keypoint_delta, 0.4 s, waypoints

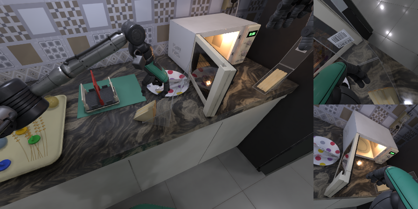R 261 89 286, 0 100 0, 15 0 99, 96, tips 15 -12 123, 21 106 124, 4 106 125, -13 107 122, -28 104 102. L -19 335 379, -28 96 0, -95 -28 -12, 46, tips 15 -17 124, 24 -78 126, 6 -77 125, -10 -40 66, -22 -39 60. Base. Head 8 43. Camera 485, -1 72 69, 100 1 0

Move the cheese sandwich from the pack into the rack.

L499530493484489533489501494t500500500i500501500m500501500r500500500l500500500
